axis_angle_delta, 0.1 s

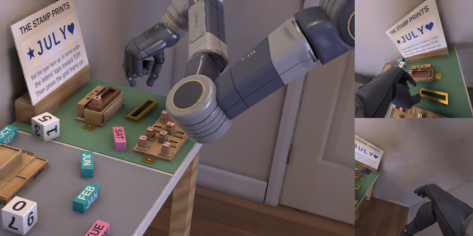R 442 -101 1151, 0 0 -100, 100 0 0, 96, tips 15 -12 123, 21 106 124, 4 106 125, -13 107 122, -28 104 102. L 499 225 891, 1 -1 -100, -65 -76 0, 11, tips 16 -28 124, 15 -65 126, 7 -43 73, -10 -40 66, -22 -39 59. Camera -199 1134 1451, 48 -73 -49, -81 -59 9

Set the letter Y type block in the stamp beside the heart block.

right position: 0.0 0.1 0.0; rotation: -1.00 -0.02 0.06 0.1
left position: -1.4 -0.7 -0.3; rotation: 0.10 0.14 0.98 6.6; gripper: 1.1; thumb: 0.0 0.0 0.0; index: 0.0 -0.1 0.0; middle: 0.0 0.0 0.0; ring: 0.0 0.0 -0.1; little: 0.0 0.0 -0.1
